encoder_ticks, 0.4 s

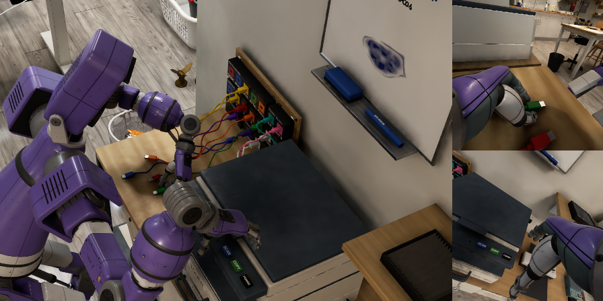R joints 64 87 29 99 -89 115 -172, 340 -481 459, 0 0 -100, 100 0 0, 96, tips 15 -12 123, 21 106 124, 4 106 125, -13 107 122. L joints 85 39 -76 80 118 -78 -45, 385 96 13, -64 -4 -77, -6 100 0, 13, tips 16 -27 124, 15 -67 125, 7 -43 74, -10 -40 66. Torso joints 363. Base. Camera -61 -1308 1675, 30 64 -71, 92 -38 4
2777,3041,2376,3171,1037,3355,94,96,15,-12,123,21,106,124,4,106,125,-13,107,122,3010,2497,1183,2963,3388,1155,1535,13,16,-27,124,15,-67,125,7,-43,74,-10,-40,66,363,0,0,2048

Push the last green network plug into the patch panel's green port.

2776,3042,2375,3171,1037,3354,94,96,15,-12,123,21,106,124,4,106,125,-13,107,122,3009,2496,1182,2961,3387,1156,1534,5,15,-32,124,16,-62,125,7,-43,74,-10,-40,66,363,0,0,2048
